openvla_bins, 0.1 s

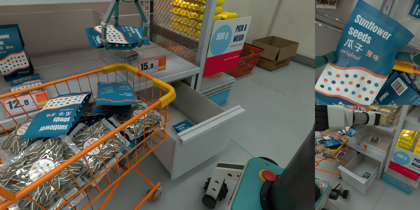R -123 -225 646, -22 57 80, 36 80 -47, 112, tips 0 -63 200, 53 32 200, -54 33 199. Base. Camera 835, 5 -81 -58

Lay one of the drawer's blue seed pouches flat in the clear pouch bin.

110 130 127 138 121 127 139 128 128 128 128 128 128 128 128 128 128 128 128
